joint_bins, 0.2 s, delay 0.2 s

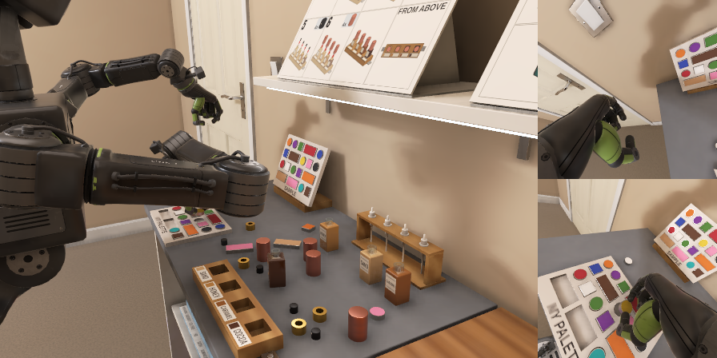R joints 77 10 -89 111 -130 76 -103, 366 122 30, -17 9 -98, 86 50 -10, 11, tips 18 28 107, 18 64 108, 6 45 62, -10 42 56, -22 42 51. L joints 131 70 -116 111 73 -80 64, 480 379 211, 0 0 -100, -91 -42 0, 17, tips 17 -24 106, 17 -70 107, 6 -43 74, -10 -40 66, -21 -39 60. Torso joints 314. Base. Camera 127 -876 448, 38 87 -31, 91 -42 -4

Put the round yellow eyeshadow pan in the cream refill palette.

128 128 128 128 127 128 128 0 128 128 128 128 128 128 128 128 128 128 128 128 128 128 128 128 128 128 128 128 128 128 47 128 128 128 128 128 128 128 128 128 128 128 128 128 128 128 128 128 128 128
